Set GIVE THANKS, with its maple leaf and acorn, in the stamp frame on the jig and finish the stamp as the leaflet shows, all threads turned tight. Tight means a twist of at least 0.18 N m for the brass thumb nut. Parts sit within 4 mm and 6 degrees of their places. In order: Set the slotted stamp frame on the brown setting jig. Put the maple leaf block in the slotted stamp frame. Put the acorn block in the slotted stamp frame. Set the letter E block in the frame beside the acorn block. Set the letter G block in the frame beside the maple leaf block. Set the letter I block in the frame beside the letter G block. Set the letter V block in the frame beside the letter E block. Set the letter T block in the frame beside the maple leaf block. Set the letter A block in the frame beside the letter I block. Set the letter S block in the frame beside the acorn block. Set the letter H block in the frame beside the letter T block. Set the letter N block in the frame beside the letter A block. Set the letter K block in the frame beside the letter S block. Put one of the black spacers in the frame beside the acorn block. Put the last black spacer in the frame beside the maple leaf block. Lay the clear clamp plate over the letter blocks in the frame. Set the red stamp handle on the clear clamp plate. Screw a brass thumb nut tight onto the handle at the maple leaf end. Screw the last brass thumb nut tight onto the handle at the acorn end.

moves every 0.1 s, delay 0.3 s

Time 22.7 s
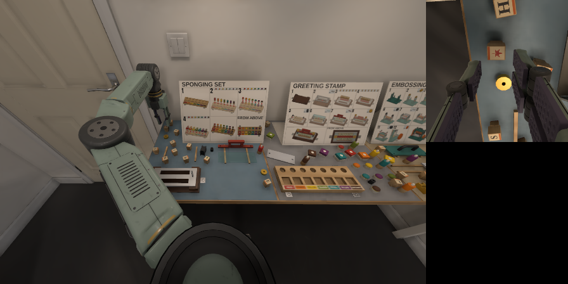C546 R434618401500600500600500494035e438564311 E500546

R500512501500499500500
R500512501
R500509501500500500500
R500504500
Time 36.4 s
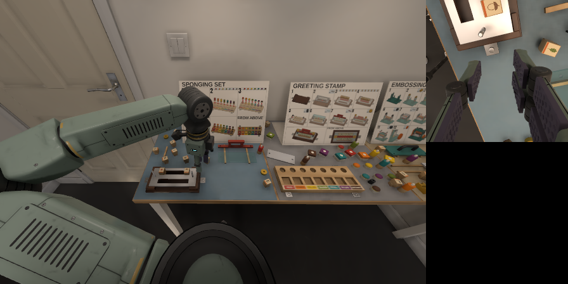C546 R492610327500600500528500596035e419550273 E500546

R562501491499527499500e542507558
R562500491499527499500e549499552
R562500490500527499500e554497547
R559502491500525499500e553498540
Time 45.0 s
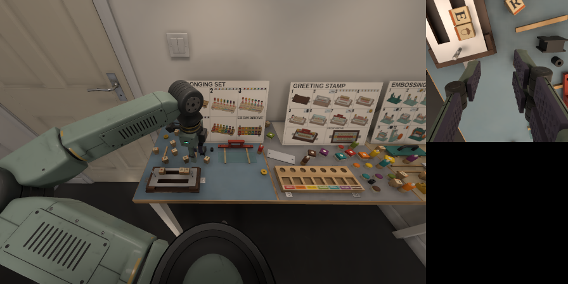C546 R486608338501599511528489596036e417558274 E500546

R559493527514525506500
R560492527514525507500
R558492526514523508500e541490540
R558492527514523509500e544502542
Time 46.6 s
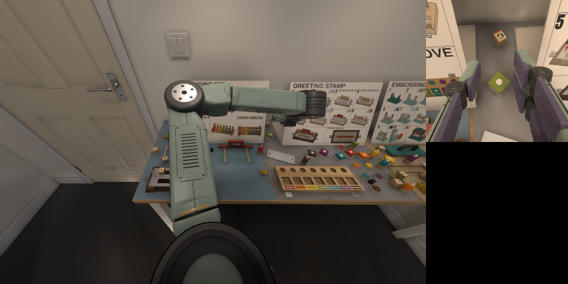C546 R576603386505571570600500492036e483553332 E500546

hold
hold
hold
R500507508
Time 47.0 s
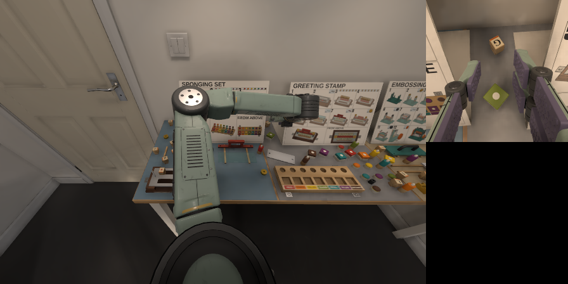C546 R577608391506571570600500492036e485556333 E500546

R501513515
R501518518
R501518518
R502517518
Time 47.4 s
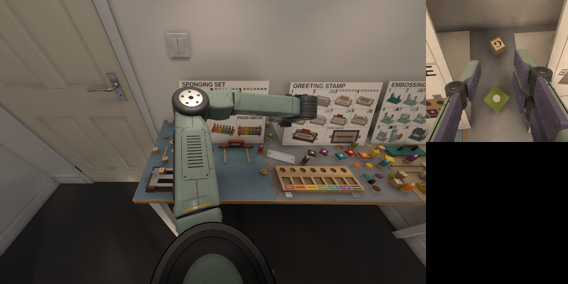C546 R577610394506571571600500492036e485557333 E500546

R502517518
R501517516
R501515514
R501508509
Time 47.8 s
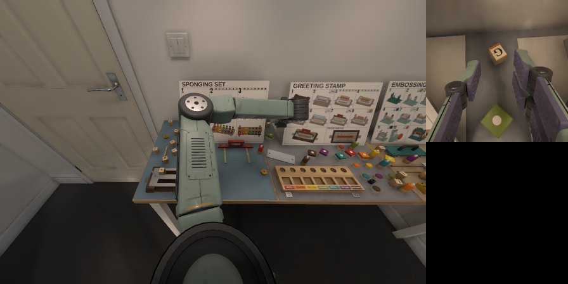C546 R577617401505571570600500492036e487562335 E500546

R500503503
hold
hold
R500500501
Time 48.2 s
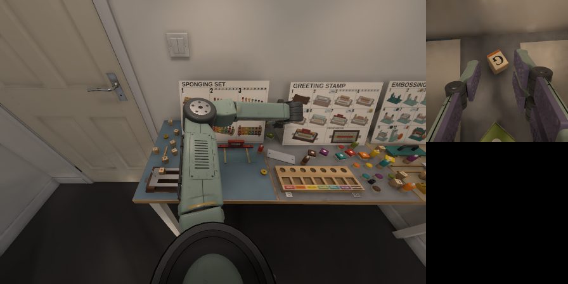C546 R578622406506571570600500492036e489566336 E500546

R501502502
R501503503
R500504504
R500504504
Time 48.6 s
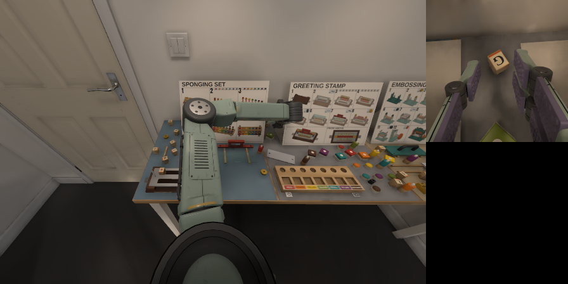C546 R578623407506571571600500492036e489566336 E500546

R500504504
R501504504
R501505504
R501505504
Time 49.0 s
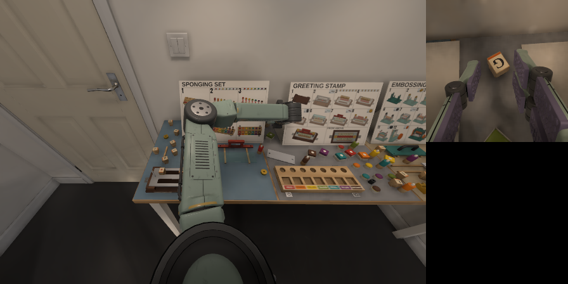C546 R578624408506571570600500492036e490567336 E500546

R500505504
R500504504
R500504504
R501504504
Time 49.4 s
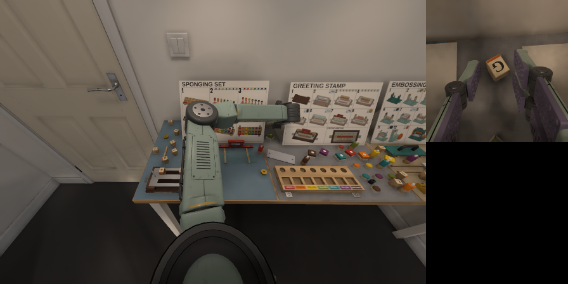C546 R578626410506571570600500492036e491569337 E500546

R501504504
R500503504
R500502503
hold
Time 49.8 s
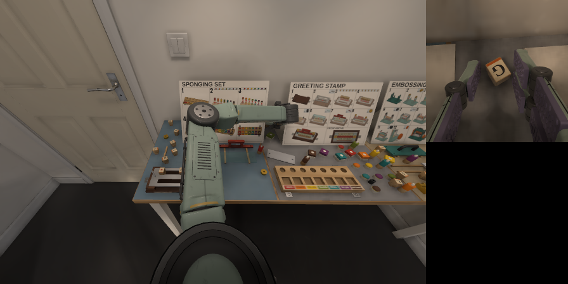C546 R578628412506571570600500492036e491570337 E500546

hold
R499500500
hold
hold
R500500500500500500479
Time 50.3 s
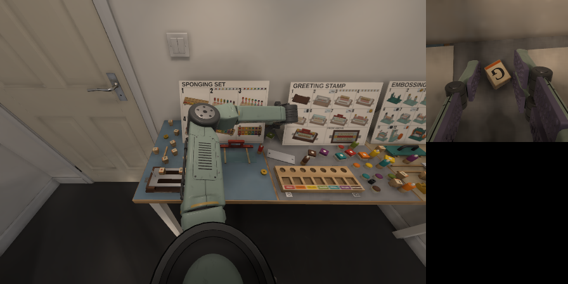C546 R578629413506571570600500492036e492571337 E500546

hold
hold
hold
hold
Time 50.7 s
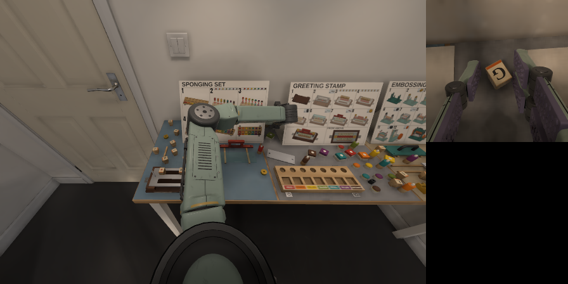C546 R578629413506571571600500492034e492571337 E500546

hold
hold
R500500500500500500496
hold
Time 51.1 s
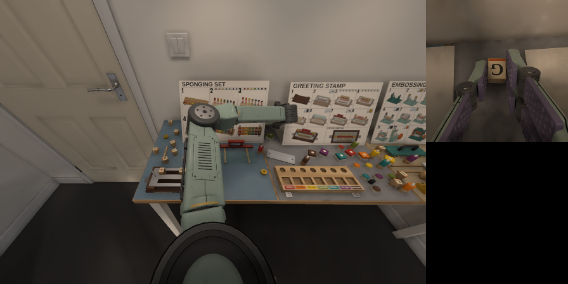C546 R578629413506571571600500492019e492571337 E500546

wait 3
R500495494
R499489489
R499486487
R499486486
R499485484
R498481482e493483496
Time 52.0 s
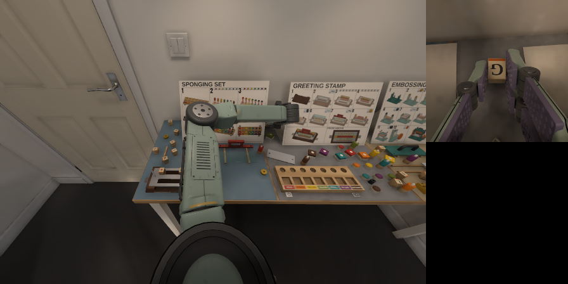C546 R578626410506570571600500492019e491569337 E500546

R498474476
R498469469
R497466466
R496466466
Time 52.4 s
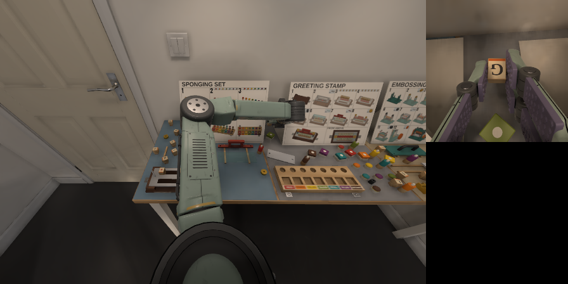C546 R577618402506570571600500492019e488564335 E500546

R492468467
R485470467e483489493
R471476470e469500492
R457486476e458502487
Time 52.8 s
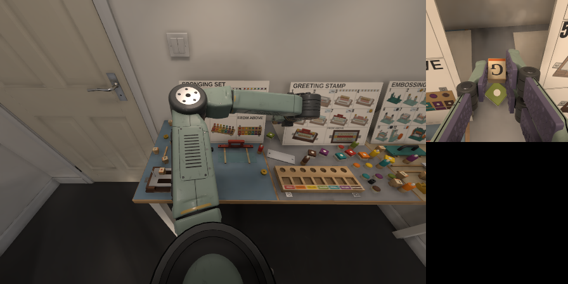C546 R576604388506570571600500492019e484555332 E500546

R445495483500499500500
R440502488
R438506491
R436506492
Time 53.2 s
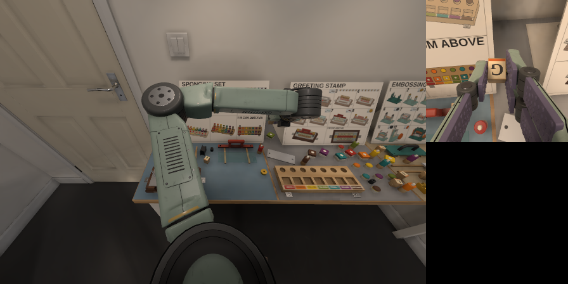C546 R562595376506570571600500492019e471552328 E500546

R436506492
R437506491
R436507491
R438506491501499500500
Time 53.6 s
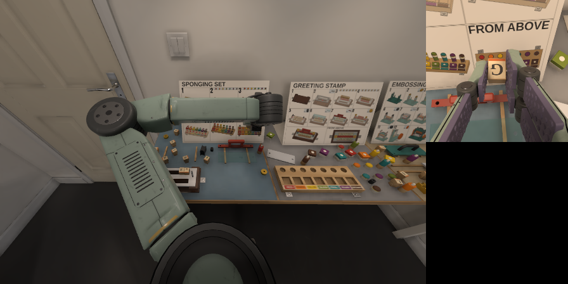C546 R536597372506570571600500492019e446555315 E500546

R438506491
R438506491
R437506492e472518433
R437507492
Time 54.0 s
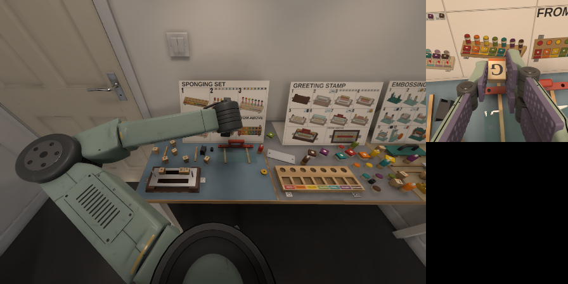C546 R509600367505569572600500493019e424562293 E500546

R441513492
R447522494
R462536498
R479545501
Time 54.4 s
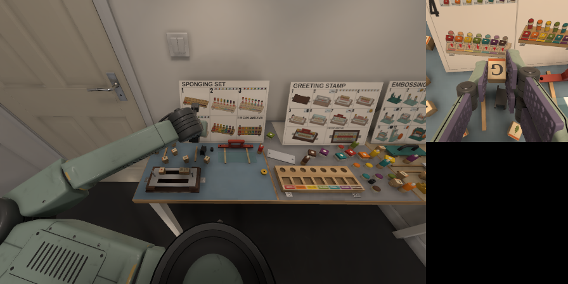C546 R483603364505569572600500493019e412571265 E500546

R492543502
R498532502e501518498
R500517501e501508501
Re500501501
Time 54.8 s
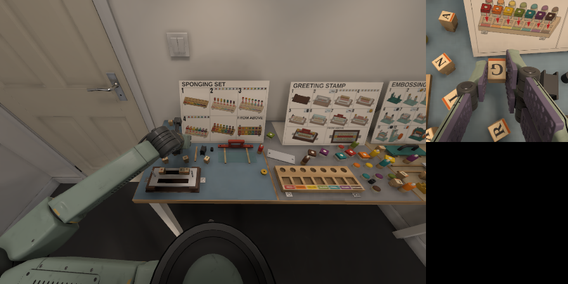C546 R469618363506569572600499493019e410584248 E500546

R501501500
hold
R500500500
R500502500
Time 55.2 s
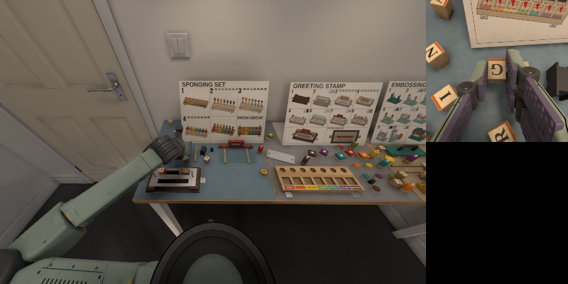C546 R469625363505570572600500493019e410589248 E500546

R499504500
R499505500
R500505499
R500505499
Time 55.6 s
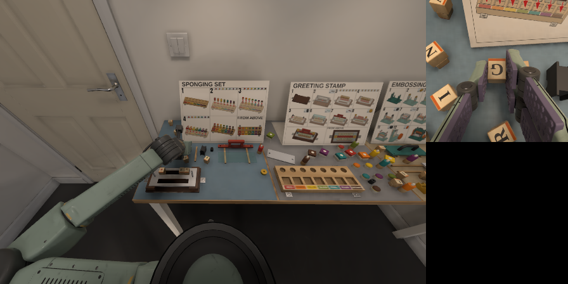C546 R469625363505570572600500493019e410589248 E500546

R500505500
R500505500
R500504500
R500503500
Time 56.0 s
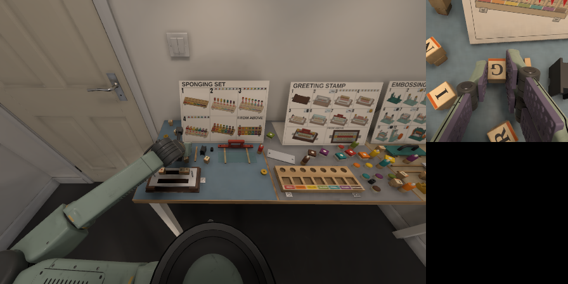C546 R468628363505570572600500493019e410591248 E500546

hold
R500500500
hold
hold
hold
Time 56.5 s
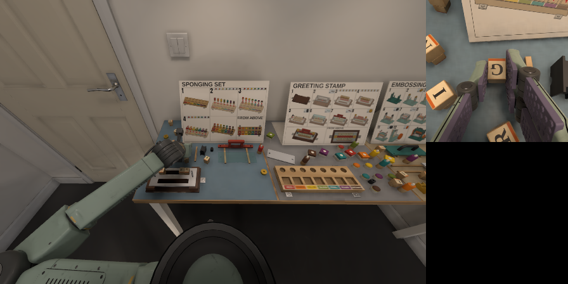C546 R469629363505569572600500493019e411592248 E500546

hold
hold
R500500500500500500511
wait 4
R500491500
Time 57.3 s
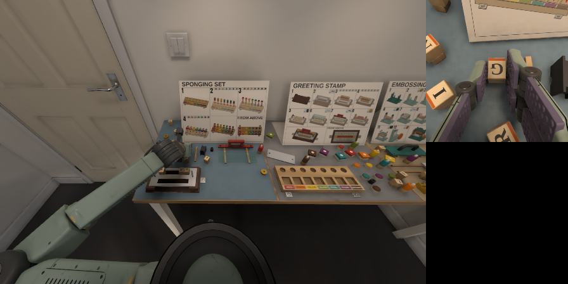C546 R469629363505570572600500493024e411591248 E500546

R500478500500500500505
R499474501498503503500
R499479503495508508500
R498488504490517516500
